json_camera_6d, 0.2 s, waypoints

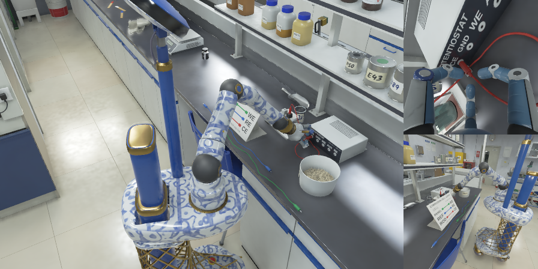R 527 20 1785, 67 31 68, -56 81 19, 30, tips 0 -23 133, 20 11 133, -20 11 133. Base. Camera 2022, -5 -78 -62
{"arm": {"position": [0.527, 0.020, 1.785], "rotation": [0.488, 0.507, -0.710, -0.561, 0.806, 0.190], "gripper": 0.030, "thumb": [0.000, -0.023, 0.133], "index": [0.020, 0.011, 0.133], "middle": [-0.020, 0.011, 0.133]}, "base": [0.000, 0.000, 0.000]}

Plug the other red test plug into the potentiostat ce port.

{"arm": {"position": [0.529, 0.022, 1.787], "rotation": [0.488, 0.507, -0.710, -0.561, 0.806, 0.190], "gripper": 0.029, "thumb": [0.000, -0.022, 0.133], "index": [0.020, 0.011, 0.133], "middle": [-0.020, 0.011, 0.133]}, "base": [0.000, 0.000, 0.000]}
